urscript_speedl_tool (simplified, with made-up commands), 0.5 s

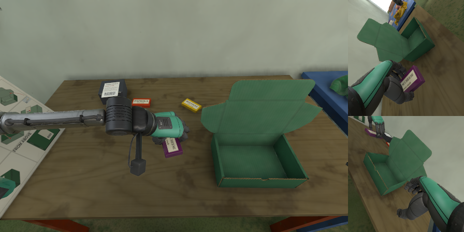R 456 383 151, -11 98 18, -49 -21 84, 60, tips 15 9 125, 21 85 125, 4 84 125, -12 85 121, -27 87 109. L -20 418 286, -5 95 31, -97 2 -24, 49, tips 14 -13 124, 21 -78 125, 4 -78 125, -13 -74 121, -27 -74 110. Base. Head 15 42. Camera 1334, -2 73 68, 100 2 0

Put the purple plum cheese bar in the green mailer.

right: speedl(in_tool([0.000, 0.000, 0.000, 0.00, 0.00, 0.00]), a=5)
right: rq_move(95)
right: set_thumb([0.000, 0.000, 0.000])
right: set_index([0.000, 0.000, 0.000])
right: set_middle([0.000, 0.000, 0.000])
right: set_ring([0.000, 0.000, 0.000])
right: set_little([0.000, 0.000, 0.000])
left: speedl(in_tool([0.082, -0.203, -0.009, 0.09, 0.01, 0.28]), a=5)
left: rq_move(162)
left: set_thumb([0.000, 0.000, 0.000])
left: set_index([0.000, 0.000, 0.000])
left: set_middle([0.000, 0.000, 0.000])
left: set_ring([0.000, 0.000, 0.000])
left: set_little([0.000, 0.000, 0.000])
set_base([0.000, 0.000, 0.000])
set_head([0.00, 0.00])
